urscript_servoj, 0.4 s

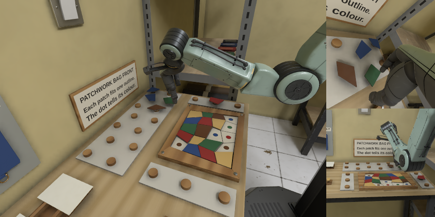R joints 14 21 92 -38 -101 50, 579 -248 46, -17 -4 -98, 20 -98 1, 39, tips 20 16 149, 20 96 150, 8 53 88, -13 49 79. Torso joints 690. Base. Camera 606 403 384, 2 -85 -53, -100 1 -4
servoj([0.2419, 0.3653, 1.6119, -0.6671, -1.7595, 0.8648])
rq_move(168)
set_thumb([0.020, 0.016, 0.149])
set_index([0.020, 0.096, 0.150])
set_middle([0.008, 0.053, 0.088])
set_ring([-0.013, 0.049, 0.079])
set_torso([0.690])
set_base([0.000, 0.000, 0.0000])

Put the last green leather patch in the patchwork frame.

servoj([0.2685, 0.4554, 1.4362, -0.6996, -1.7641, 0.9821])
rq_move(161)
set_thumb([0.020, 0.014, 0.149])
set_index([0.019, 0.098, 0.150])
set_middle([0.008, 0.052, 0.090])
set_base([0.000, 0.000, 0.0004])
